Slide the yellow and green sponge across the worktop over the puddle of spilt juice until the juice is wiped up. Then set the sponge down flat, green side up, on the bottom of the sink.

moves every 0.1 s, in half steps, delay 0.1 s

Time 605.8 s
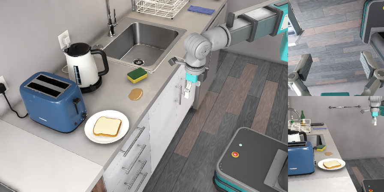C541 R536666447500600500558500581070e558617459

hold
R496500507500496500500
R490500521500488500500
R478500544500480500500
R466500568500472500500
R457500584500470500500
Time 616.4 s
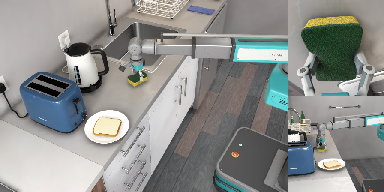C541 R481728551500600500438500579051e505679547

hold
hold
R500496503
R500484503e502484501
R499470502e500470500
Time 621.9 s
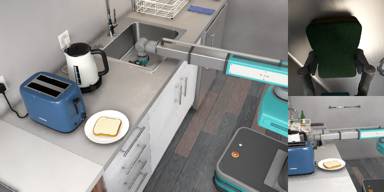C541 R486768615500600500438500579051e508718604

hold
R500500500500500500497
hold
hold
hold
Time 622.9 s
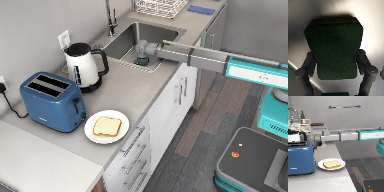C541 R486770615500600500438500579059e508721604

hold
hold
hold
hold
R500498500
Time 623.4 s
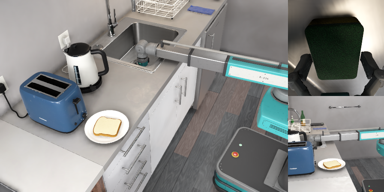C541 R486770615500600500438500579070e508721604

R500488500e500488500
R500472500e500474500
R500458500e500462500
R500448500e500456500
R500442500e500456500
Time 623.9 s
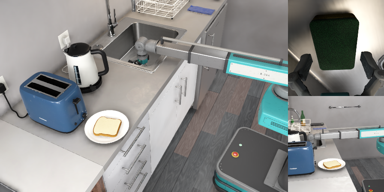C541 R486764615500600500438500579070e508716604

R501442498e500456500
R501442498e500456500
R500442500e500456500
R502444501e499456502
R502442501e500456500
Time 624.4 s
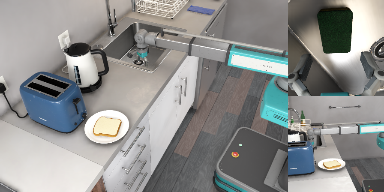C541 R486751615500600500438500579070e508703604

R500444500e500456500
R500446500e497456500
R500456500e500456500
R500472500e500472500
hold
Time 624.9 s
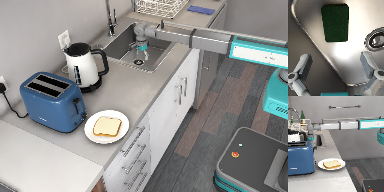C541 R486739615500600500438500579070e509691604

hold
hold
hold
hold
hold
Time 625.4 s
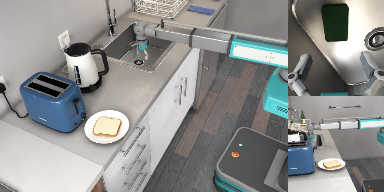C541 R486739615500600500438500579070e509690604

hold
hold
hold
hold
hold
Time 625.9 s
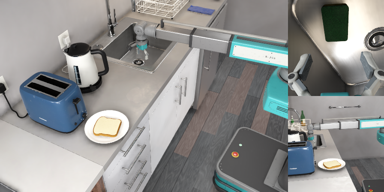C541 R486739615500600500438500579070e509690604

hold
hold
hold
hold
hold
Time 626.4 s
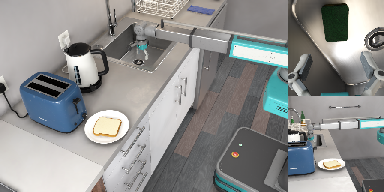C541 R486739615500600500438500579070e509690604

done
